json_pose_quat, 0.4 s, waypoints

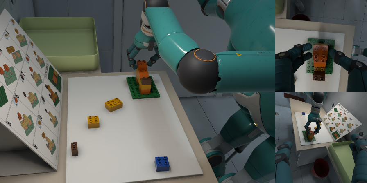R 291 -392 303, 57 73 -38, 81 -40 42, 126, tips 0 -75 146, 12 74 147, -12 74 147. L 419 -170 92, 0 -31 -95, -100 5 -2, 37, tips 0 26 145, 12 -28 147, -12 -28 147. Base. Camera 695 657 586, -25 -78 -58, -96 26 6
{"right": {"position": [0.291, -0.392, 0.303], "rotation": [0.120, -0.639, -0.533, -0.542], "gripper": 0.126, "thumb": [0.000, -0.075, 0.146], "index": [0.012, 0.074, 0.147], "middle": [-0.012, 0.074, 0.147]}, "left": {"position": [0.419, -0.170, 0.092], "rotation": [0.107, 0.678, -0.718, 0.116], "gripper": 0.037, "thumb": [0.000, 0.026, 0.145], "index": [0.012, -0.028, 0.147], "middle": [-0.012, -0.028, 0.147]}, "base": [0.000, 0.000, 0.000]}

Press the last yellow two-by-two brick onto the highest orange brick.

{"right": {"position": [0.291, -0.392, 0.302]}, "left": {"position": [0.438, -0.153, 0.126], "rotation": [0.099, 0.722, -0.673, 0.123], "gripper": 0.042, "thumb": [0.000, 0.029, 0.145], "index": [0.012, -0.029, 0.147], "middle": [-0.012, -0.029, 0.147]}}
